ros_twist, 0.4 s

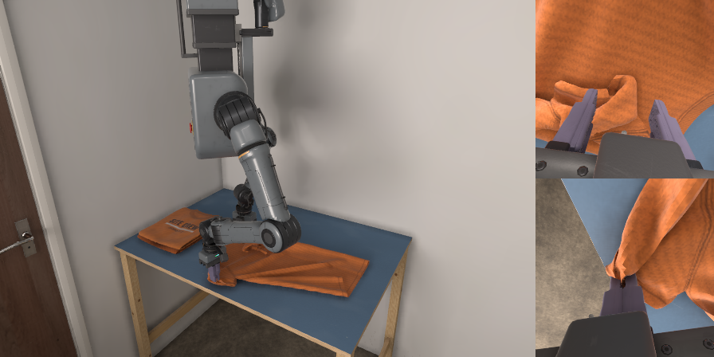R -59 -95 47, 0 0 -100, 82 57 0, 4. L 94 121 75, 0 0 -100, -76 65 0, 61. Base. Camera -95 -1247 892, 20 91 -37, 98 -22 -1

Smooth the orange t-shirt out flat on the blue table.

right_twist: {linear: {x: 0.000, y: 0.000, z: 0.000}, angular: {x: 0.00, y: 0.00, z: 0.00}}
right_gripper: {position: 0.003}
left_twist: {linear: {x: -0.007, y: -0.007, z: -0.067}, angular: {x: 0.00, y: 0.00, z: 0.02}}
left_gripper: {position: 0.056}
cmd_vel: {linear: {x: 0.000, y: 0.000}, angular: {z: 0.000}}
